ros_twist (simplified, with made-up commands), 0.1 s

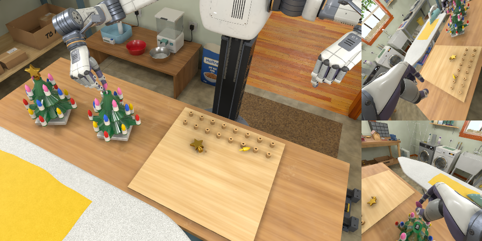R 650 -236 266, -15 45 -88, 92 40 4, 2, tips 16 35 124, 16 60 125, 7 45 63, -10 43 56, -22 42 51. L 459 381 383, 0 0 -100, -82 57 0, 10, tips 15 -29 124, 16 -65 125, 7 -43 74, -10 -40 66, -21 -39 59. Base. Camera 1127 301 843, -59 -31 -74, -46 89 0

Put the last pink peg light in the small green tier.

right_twist: {linear: {x: -0.085, y: -0.125, z: -0.016}, angular: {x: 0.64, y: 0.33, z: -0.06}}
right_gripper: {position: 0.000}
right_thumb: {thumb_x: 0.000, thumb_y: 0.009, thumb_z: 0.000}
right_index: {index_x: 0.000, index_y: 0.000, index_z: 0.000}
right_middle: {middle_x: 0.000, middle_y: 0.000, middle_z: 0.000}
right_ring: {ring_x: 0.000, ring_y: 0.000, ring_z: 0.000}
right_little: {little_x: 0.000, little_y: 0.000, little_z: 0.000}
left_twist: {linear: {x: 0.000, y: 0.000, z: 0.000}, angular: {x: 0.00, y: 0.00, z: 0.00}}
left_gripper: {position: 0.011}
left_thumb: {thumb_x: 0.000, thumb_y: 0.000, thumb_z: 0.000}
left_index: {index_x: 0.000, index_y: 0.000, index_z: 0.000}
left_middle: {middle_x: 0.000, middle_y: 0.000, middle_z: 0.000}
left_ring: {ring_x: 0.000, ring_y: 0.000, ring_z: 0.000}
left_little: {little_x: 0.000, little_y: 0.000, little_z: 0.000}
cmd_vel: {linear: {x: 0.000, y: 0.000}, angular: {z: 0.00}}
